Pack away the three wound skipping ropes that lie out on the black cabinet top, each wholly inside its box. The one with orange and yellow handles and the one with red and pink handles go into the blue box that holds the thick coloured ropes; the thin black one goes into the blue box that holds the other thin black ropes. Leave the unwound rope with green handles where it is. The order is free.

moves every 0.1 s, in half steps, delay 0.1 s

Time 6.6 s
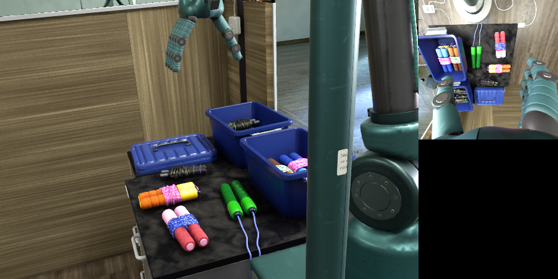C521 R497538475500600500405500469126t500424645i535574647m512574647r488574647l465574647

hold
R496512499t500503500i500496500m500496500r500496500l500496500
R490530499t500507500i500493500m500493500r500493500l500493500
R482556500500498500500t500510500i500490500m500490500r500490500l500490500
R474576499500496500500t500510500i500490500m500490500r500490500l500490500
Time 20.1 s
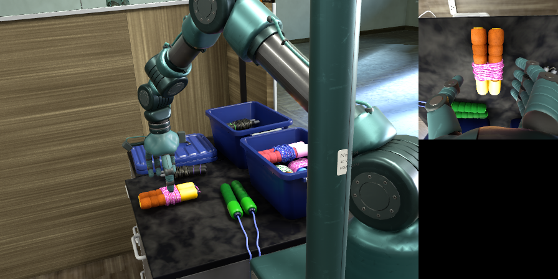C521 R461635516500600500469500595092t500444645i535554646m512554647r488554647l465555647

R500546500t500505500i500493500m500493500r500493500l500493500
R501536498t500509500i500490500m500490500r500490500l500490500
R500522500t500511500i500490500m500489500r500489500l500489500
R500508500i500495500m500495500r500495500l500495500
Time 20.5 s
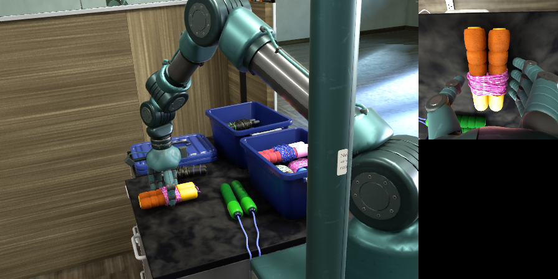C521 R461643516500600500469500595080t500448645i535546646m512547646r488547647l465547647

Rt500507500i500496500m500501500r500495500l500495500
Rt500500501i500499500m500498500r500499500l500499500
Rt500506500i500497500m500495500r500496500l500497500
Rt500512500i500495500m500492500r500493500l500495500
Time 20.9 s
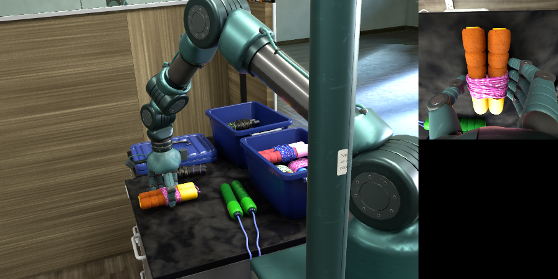C521 R461643516500600500469500595075t500451645i535542646m512544646r488544647l465543647

Rt500513499m500494500
Rt500516498i500492499m500490499r500490499l500492499
Rm500489499r500489499l500491499
Rt500515498i500494499m500489499r500488499l500491499
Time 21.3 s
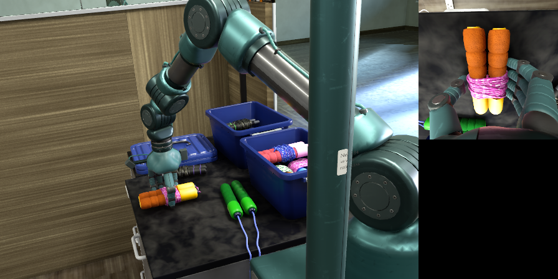C521 R461643516500600500469500595069t500455645i535536646m512542646r488542646l465540647

Rt500515499i500495500
hold
R500496500t500517498i500495500m500490499r500490499l500493499
R501480498
R503460500i500495499m500490499r500490499l500493499
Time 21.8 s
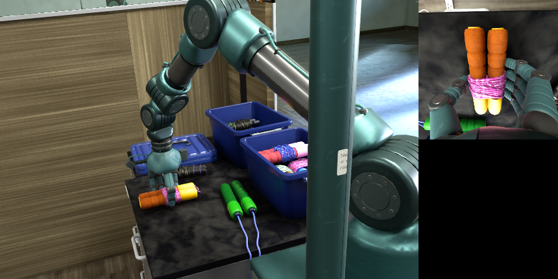C521 R461642516500600500469500595063t500457644i535533646m512538646r488538646l465536646

R507440498
R514426499t500512499i500497500m500493500r500492499l500496500
R527410497t500509499i500498500r500494499l500498500
R541406496t500506500i500500501m500496500r500496500l500499501
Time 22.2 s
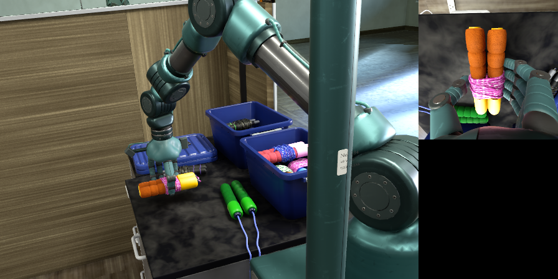C521 R464629516500600501469499595060t500458644i535532646m512537646r488536646l465534646

R555406495498500499500t500504500m500497500r500497500l500500501
R568412493t500502500i500501500m500498500
R579424492t500501500r500498500
R589436490
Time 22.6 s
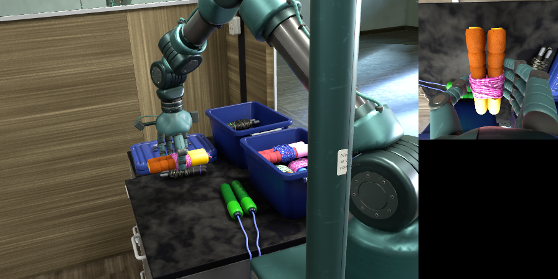C521 R476611514500600500469500595062t500457644i535533647m512537647r488537647l465535647

R597448489
R600460489500498500500t500506499i500499500r500496499l500499499
R607468490t500509499i500498500m500496499r500495499l500498499
R608476488t500510499m500495499
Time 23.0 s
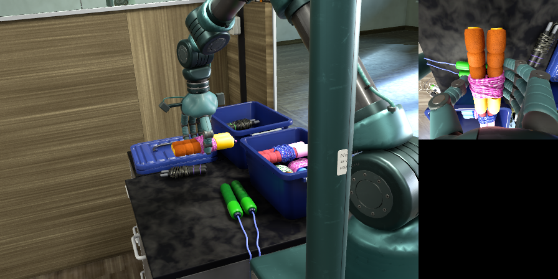C521 R499600511499600500468499595063t500456644i535533646m512537647r488537647l465535647

R611484488
R610490487t500508500
R610496487500498497500t500507500m500496500l500499500
R608498488t500506500i500499500r500496500
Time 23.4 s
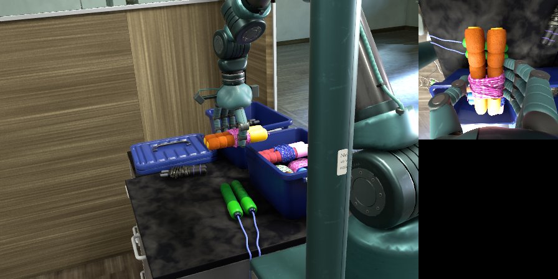C521 R521598508499600500468499595062t500457644i535532646m512537647r488537647l465535646

R611502488
R608504488t500505500
R606506489t500506500
R597506489
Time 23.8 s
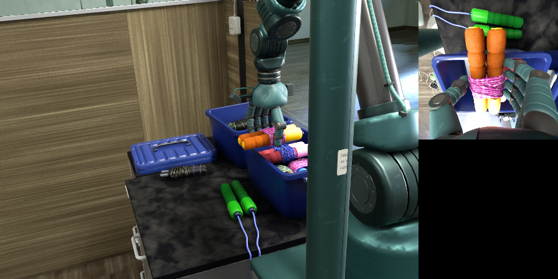C521 R542598506500600500467500595062t500456644i535532646m512537647r488537647l465535647

R576506492
R553504494
R527502497
Rt500508499
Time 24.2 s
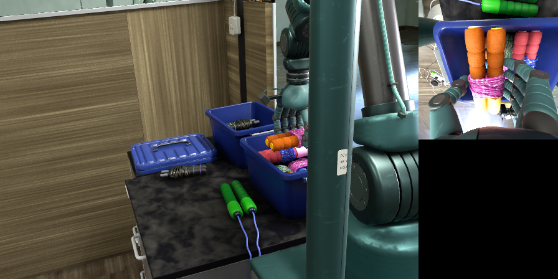C521 R556600504500600500467500595063t500456644i535532646m512537647r488537647l465535647

R500500500
hold
R500504500t500506500
R500518500
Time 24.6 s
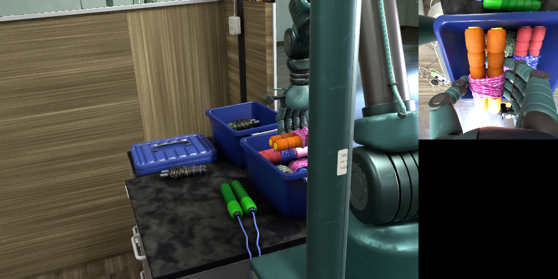C521 R556600504500600500467500595062t500457644i535533646m512537647r488537647l465535647

R500538500t500505500l500499500
R500558503
R500570503
R502568501t500506500
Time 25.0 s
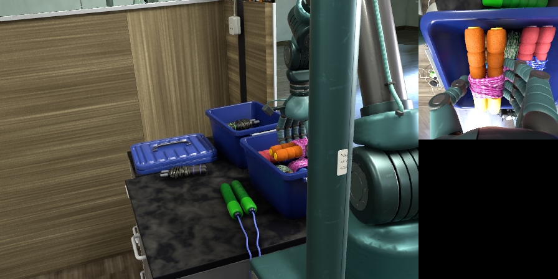C521 R557611504500600500467500595063t500456644i535533646m512537647r488537647l465535647

R500554500t500507500m500496499r500496499
R500540500
R500530500t500506500m500497500r500497500
R500518500t500502500i500499500m500499500r500499500l500499500
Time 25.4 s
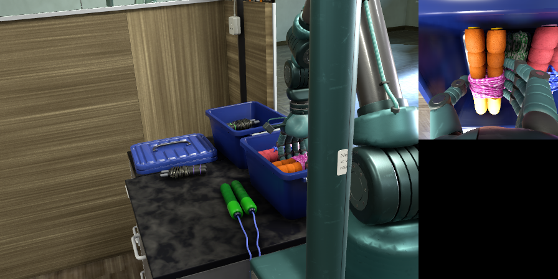C521 R557620504500600500467500595063t500456645i535533646m512537647r488537647l465535647

Rt500499500i500501500m500500501r500500501l500501500
Rm500501500r500501500
Rt500499500i500502500l500502500
Rt500499500m500501500r500501500
Rt500497500i500503500m500503500r500503500l500504500
Rt500493500i500509500m500509500r500509500l500509500
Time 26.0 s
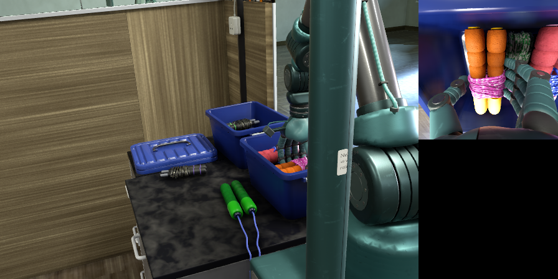C521 R557621504500600500467500595067t500454645i535534646m512539647r488539647l465537647

Rt500490499i500513500m500509499r500509499l500511500
Rt500493500
Rt500497500i500507500
Rt500501500r500502500
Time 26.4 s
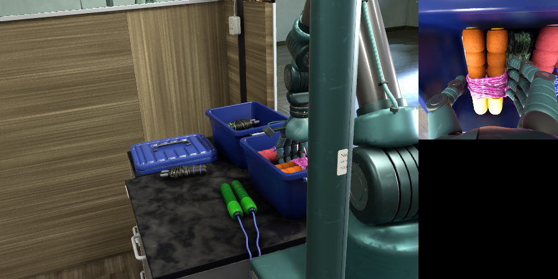C521 R557621504500600500467500595082t500447644i535546647m512547647r488547647l465547647

Rt500503500m500501500
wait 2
R500480500
R500456500t500502500i500498500m500498500r500499500l500498500
R496432502t500504500i500499500l500499500
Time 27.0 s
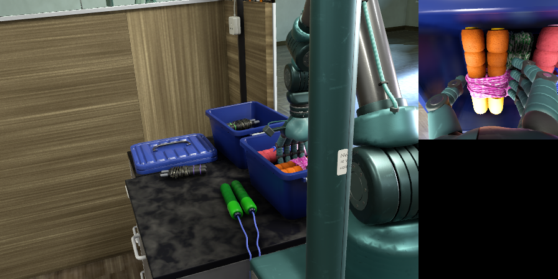C521 R557618504500600500467500595081t500449644i535548647m512548646r488548647l465548647

R489422506t500509500i500497500m500496500r500497500l500497500
R466420521t500501500i500499500m500499500r500499500l500499500
R440432535t500506500i500497500m500497500r500497500l500497500
R418454548499502502500t500498500i500501500m500501500r500499500l500500499
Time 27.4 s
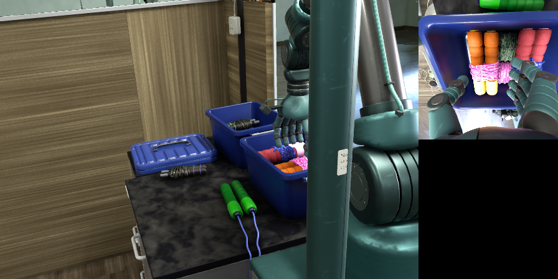C521 R550601508500600501468500595074t500453645i535546647m512545646r488546647l465546647

R407474554499504502500l500501500
R402492558500506500500i500501500m500501500l500501500
R402500558500508500500
R401508559500508500500
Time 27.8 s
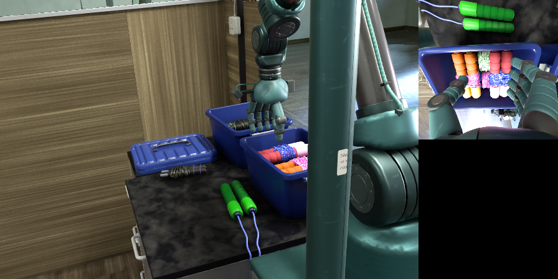C521 R530598520500600500472500596075t500452645i535546647m512546646r488546647l465546646

R403510559500508500500
R403514556502508501500
R402518558502510501500
R402522558502510501500
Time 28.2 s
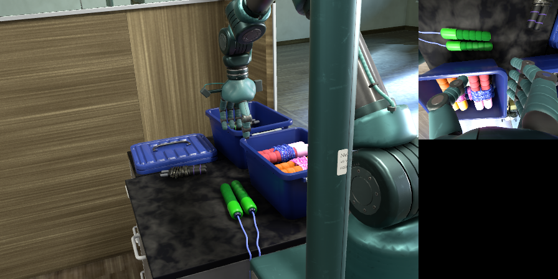C521 R510601533501600500478500597075t500452644i535546647m512546646r488546647l465546646

R405524557502508501500
R406528556502508501500
R406532556500508500500
R407538554500508500500
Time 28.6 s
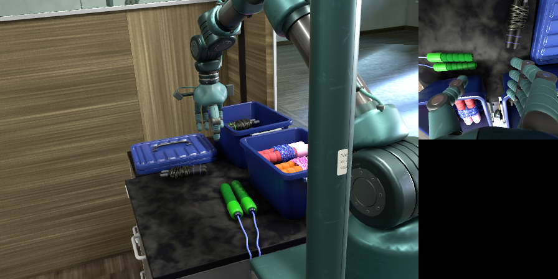C521 R493606543501600500483500599075t500452644i535546647m512546646r488546647l465546646

R409542553502508501500
R417548550502508501500
R424554545500506503500
R448552532
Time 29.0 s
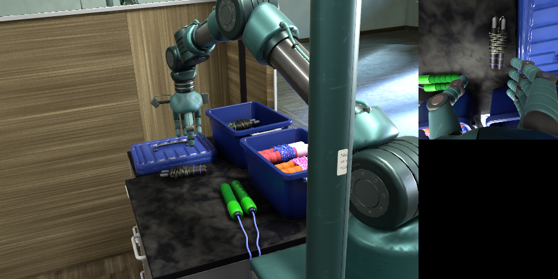C521 R475614554501600500489501599075t500452644i535546647m512546646r488546647l465546646

R471542518
R488524508
hold
R499500502
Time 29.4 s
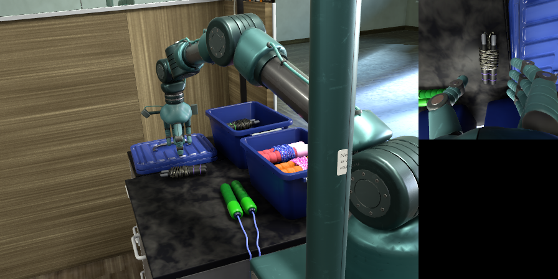C521 R469622557500600500489500599075t500452644i535546647m512546646r488546647l465546646

hold
R500504500t500501500i500498500m500498500r500498500l500498500
R503518500t500505500i500495500m500495500r500495500l500495500
R506538500l500495500
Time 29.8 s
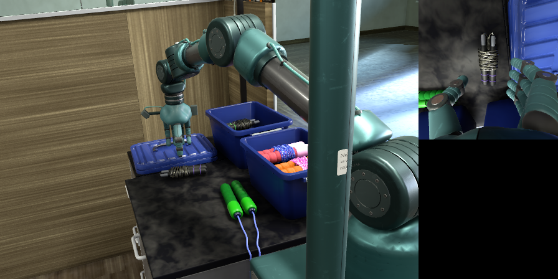C521 R469623558500600500489500599073t500453644i535545647m512544646r488544647l465545646

R507560498i500495500m500496500r500496500l500495500
R504574498t500502500i500499500m500499500r500499500l500499500
R501570498t500507500i500497500m500497500r500497500l500497500
R501558498t500502500
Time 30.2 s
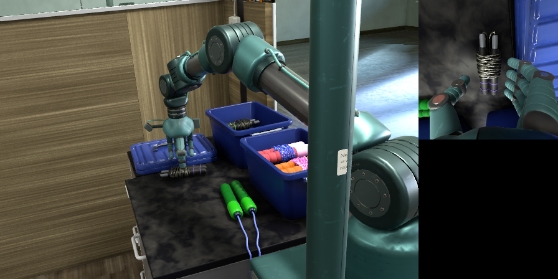C521 R470637557500600500489500599066t500457645i535541647m512541646r488541647l465541646

R500546500t500505500i500495500m500495500r500495500l500495500
R500538500t500505500i500495500m500495500r500495500l500495500
R500522500i500495500m500495500r500495500l500495500
Rt500505500i500496500m500496500r500496500l500496500
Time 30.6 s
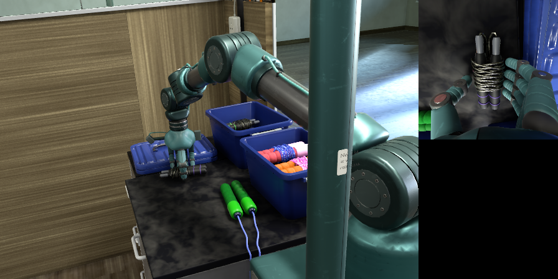C521 R470644557500600500489500599056t500462645i535535647m512535647r488535647l465535646

Ri500498500m500499500r500498500l500499500
Rt500510498i500497499m500497499r500497499l500497499
Rt500516497i500495499m500495499r500495499l500495499
Ri500494499m500494499r500494499
Rt500516497i500492499m500492499r500491499l500495500
Rm500491499r500490499l500495500
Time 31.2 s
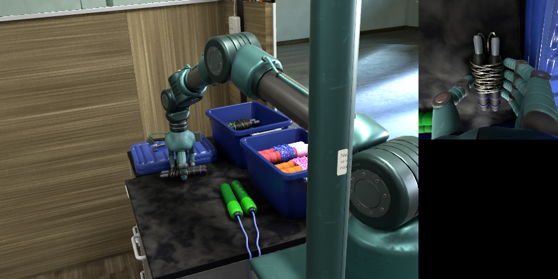C521 R470644557500600500489500599052t500464644i535534646m512534646r488534647l465531646

Rt500516496
Ri500492499
R500496500
R500480500
R502460501
R503438503
R507424504
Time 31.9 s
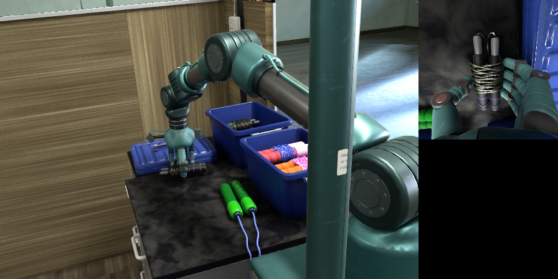C521 R470639557500600500489500599052t500464644i535534646m512534646r488534647l465530646

R513408506500496500500
R521398510500492500500
R532398515500490500500
R547400522498490499500
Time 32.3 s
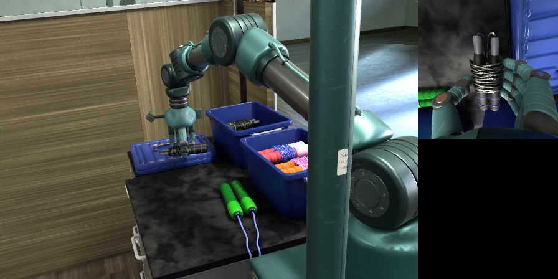C521 R473620559499600500486500599052t500464644i535534646m512534646r488534647l465530646

R562414530498490499500
R573428535500490500500
R584448541500490500500
R592462543500488500500
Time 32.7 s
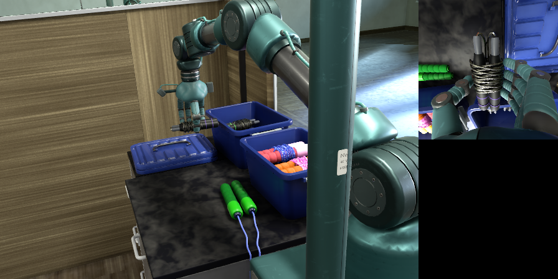C521 R487603565499600500479500598052t500464644i535534646m512534646r488534647l465530646

R598478546500488500500
R600486547501488498500
R600498550500490497500
R598504549500490500500
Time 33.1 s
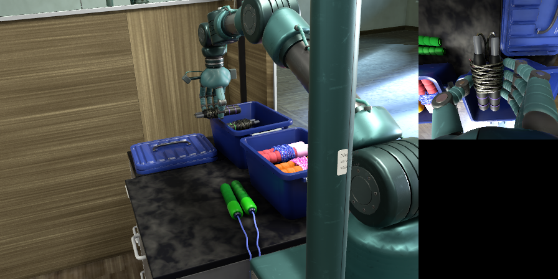C521 R507599575500600500470500595052t500464644i535534646m512534646r488534647l465530646

R595508546500492500500
R591508542500492500500
R567508532
R548508524501498498500
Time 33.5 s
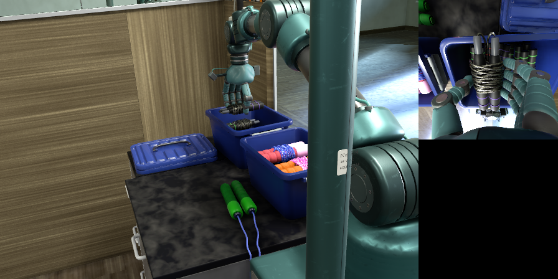C521 R527600584500600500465500594052t500464644i535534646m512534646r488534647l465530646

R524504513
hold
hold
R498500499
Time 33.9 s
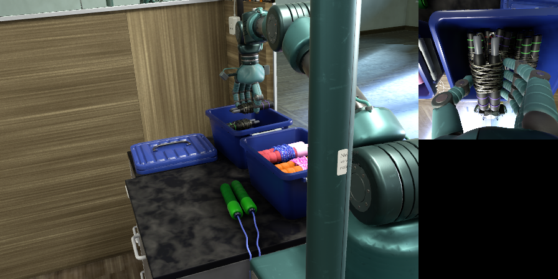C521 R532601586500600500464500593052t500464644i535534646m512534646r488534647l465530646

R500504500
R500522500
R500546500
R500570500
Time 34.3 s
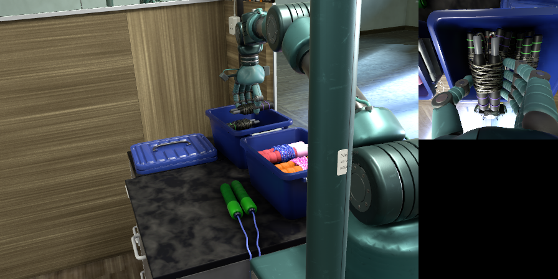C521 R531606586500600500464500593052t500464644i535534646m512534646r488534647l465530646

R500586503
R500582503
R502570501
R500550500
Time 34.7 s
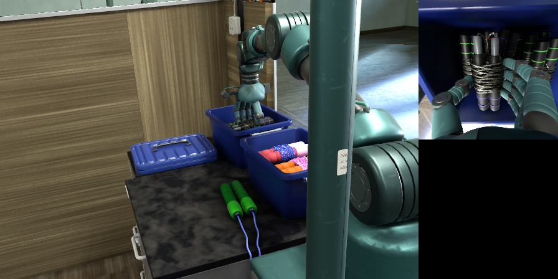C521 R531621586500600500464500593052t500464644i535534646m512534646r488534647l465530646

R500540500t500512498i500495499m500494499r500493499l500497499
R500522500t500504500i500498500m500498500r500498500l500499500
Rt500499500i500501500m500501500r500501500l500501500
hold
